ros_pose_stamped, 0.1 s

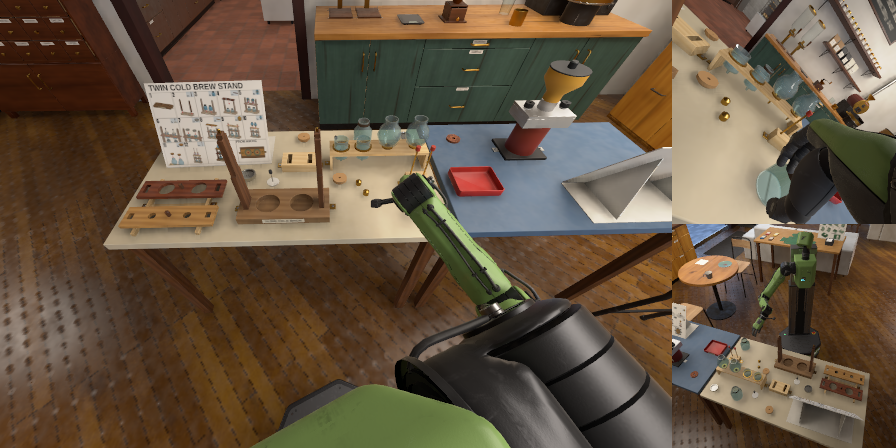R 492 -438 126, 1 -29 -96, 82 -55 17, 40, tips 15 19 124, 24 74 125, 6 74 125, -10 40 66. Base. Head -25 52. Camera 118 -32 685, 56 -26 -79, -42 -91 0
pose: {position: {x: 0.4919, y: -0.4379, z: 0.1256}, orientation: {x: 0.877, y: 0.459, z: -0.063, w: 0.130}}
gripper: {position: 0.0401}
thumb: {thumb_x: 0.0153, thumb_y: 0.0193, thumb_z: 0.1244}
index: {index_x: 0.0240, index_y: 0.0744, index_z: 0.1252}
middle: {middle_x: 0.0062, middle_y: 0.0744, middle_z: 0.1252}
ring: {ring_x: -0.0099, ring_y: 0.0405, ring_z: 0.0661}
base: {forward: 0.0000, left: 0.0000, turn_left: 0.000}
head: {pan: -0.437, tilt: 0.909}

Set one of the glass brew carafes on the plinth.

pose: {position: {x: 0.4919, y: -0.4380, z: 0.1258}, orientation: {x: 0.876, y: 0.460, z: -0.062, w: 0.129}}
gripper: {position: 0.0405}
thumb: {thumb_x: 0.0154, thumb_y: 0.0192, thumb_z: 0.1244}
index: {index_x: 0.0232, index_y: 0.0749, index_z: 0.1254}
ring: {ring_x: -0.0099, ring_y: 0.0405, ring_z: 0.0662}
base: {forward: 0.0001, left: 0.0000, turn_left: -0.062}
